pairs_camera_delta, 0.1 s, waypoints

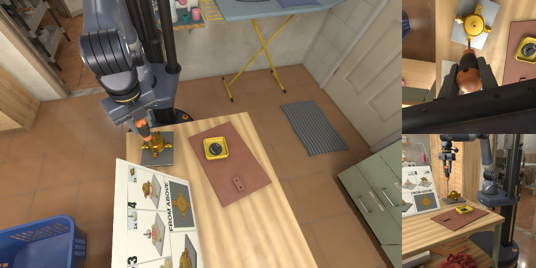R -165 -22 510, 0 54 84, 78 -52 34, 31. Base. Camera 1507, 0 -54 -84

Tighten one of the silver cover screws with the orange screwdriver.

position x=+0 y=+0 z=-1 rotation rx=+0.1 ry=-21.9 rz=-34.5 grip=-10 | base forward=+1 left=+0 turn_left=+0.0
